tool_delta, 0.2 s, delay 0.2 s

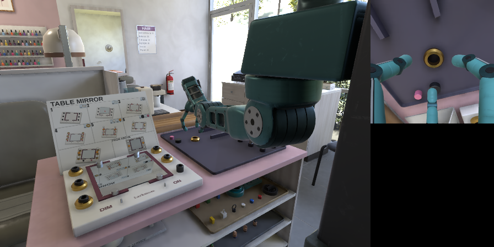R 42 355 1035, 0 100 0, -31 0 -95, 74, tips 0 -46 153, 39 22 153, -40 23 152. Base. Camera 427, -1 30 95, 100 2 0

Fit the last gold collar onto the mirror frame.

R502503532500500507488t500506493i495497492m506496492 B500500500
